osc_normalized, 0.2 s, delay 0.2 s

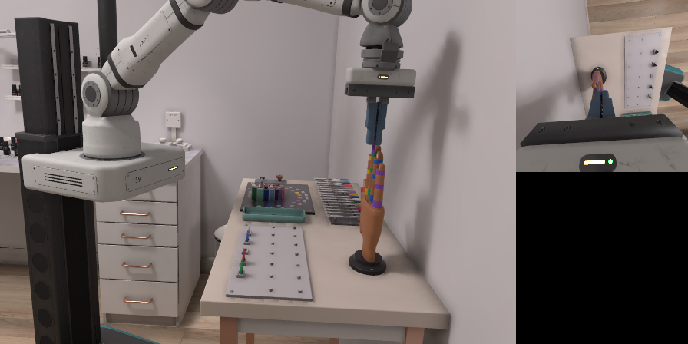R 747 -91 254, -1 0 -100, -93 -36 1, 2. Base. Camera 872 -884 361, -39 89 -22, 91 41 3

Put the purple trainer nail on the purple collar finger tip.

[0.019, 0.007, -0.051, 0.000, 0.000, 0.000, 1.00, 0.000, 0.000, 0.000]
